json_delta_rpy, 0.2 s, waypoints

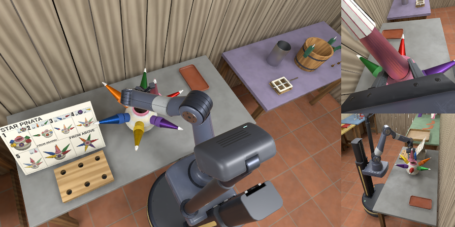R 495 93 284, 25 -70 -67, -93 -36 2, 55. Base. Camera -103 433 1275, 41 -32 -86, -45 -89 12

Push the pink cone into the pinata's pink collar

{"arm": {"position": {"x": 17.7, "y": 49.9, "z": -16.1}, "rotation": {"roll": 0.4, "pitch": -1.5, "yaw": 6.2}, "grip": 0.37}, "base": {"forward": 0.1, "left": 0.1, "turn_left": 0.0}}
